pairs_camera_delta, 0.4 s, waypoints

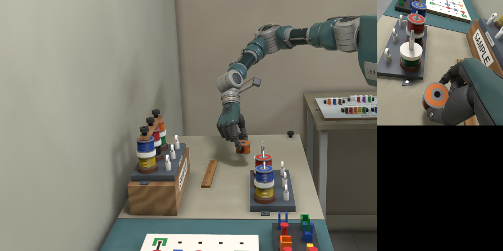R 175 59 1590, 35 93 13, -45 29 -85, 27, tips 15 16 124, 14 74 126, 7 44 68, -10 40 60, -21 39 55. Base. Camera 620, -6 -95 -30

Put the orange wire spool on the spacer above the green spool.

position x=+21 y=-49 z=-79 rotation rx=+0.0 ry=+0.0 rz=-0.1 grip=-15 thumb thumb_x=+1 thumb_y=+14 thumb_z=-2 index index_x=+2 index_y=-13 index_z=-2 middle middle_x=+0 middle_y=+0 middle_z=-4 ring ring_x=+0 ring_y=+1 ring_z=-4 little little_x=+0 little_y=+0 little_z=-2 | base forward=+0 left=+0 turn_left=+0.0
